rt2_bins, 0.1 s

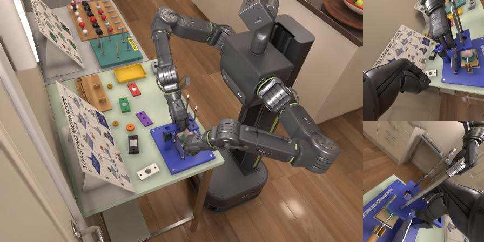R 435 112 149, -4 1 -100, 1 100 1, 25, tips 12 19 104, 21 56 105, 5 57 105, -9 36 47, -18 35 42. L 473 279 201, 0 0 -100, -67 74 0, 0, tips 12 -35 104, 20 -42 105, 5 -42 105, -8 -35 51, -18 -34 46. Base. Camera 803 759 1046, -32 -56 -76, -90 43 6

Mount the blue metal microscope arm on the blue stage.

0 128 129 125 128 128 128 224 128 128 128 128 128 128 128 128 128 128 128 128 128 128 128 128 128 128 128 128 128 255 128 128 128 128 128 128 128 128 128 128 128 128 128 128 128 128 128 128
